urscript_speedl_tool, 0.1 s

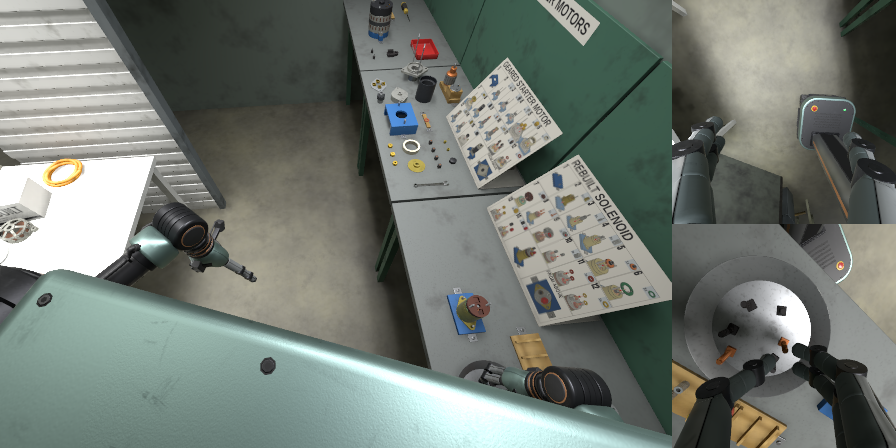R 392 792 -2, -9 100 1, -74 -7 67, 17, tips 0 -18 145, 12 17 147, -12 17 147. L -288 680 256, 0 100 0, 97 0 -25, 126, tips 0 75 145, 12 -74 147, -12 -74 147. Base. Camera 1660, 0 86 50, 100 0 0

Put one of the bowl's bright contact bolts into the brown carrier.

speedl(in_tool([-0.004, -0.003, 0.063, -0.01, -0.02, 0.33]), a=5) # right
rq_move(220) # right
set_thumb([0.000, 0.000, 0.000]) # right
set_index([0.000, 0.000, 0.000]) # right
set_middle([0.000, 0.000, 0.000]) # right
speedl(in_tool([0.000, 0.000, 0.000, 0.00, 0.00, 0.00]), a=5) # left
rq_move(0) # left
set_thumb([0.000, 0.000, 0.000]) # left
set_index([0.000, 0.000, 0.000]) # left
set_middle([0.000, 0.000, 0.000]) # left
set_base([0.000, 0.000, 0.00])
